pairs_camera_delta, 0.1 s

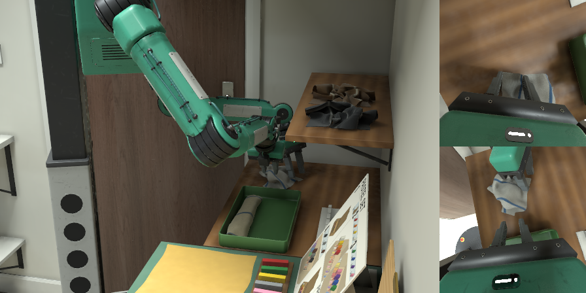R 162 73 1896, 18 62 77, 94 11 -31, 27. L 263 88 2016, 25 96 11, -71 26 -66, 44. Base. Camera 1629, -1 -94 -35

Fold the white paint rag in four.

R: position x=+0 y=+0 z=+0 | L: position x=-2 y=+6 z=+3 rotation rx=+0.0 ry=+0.0 rz=-0.1 | base forward=+0 left=+0 turn_left=+0.0
